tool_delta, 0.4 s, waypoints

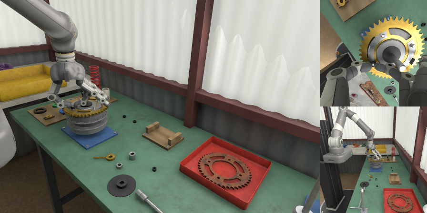R -313 361 714, 0 100 0, 95 0 31, 8, tips 0 -17 158, 30 125 157, 0 14 160, -30 124 157. Base. Camera 1243, 2 44 90, 100 -5 0

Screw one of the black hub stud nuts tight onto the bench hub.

R499500500500500565492t500503498i500497503m500494497r500496504 B500500500
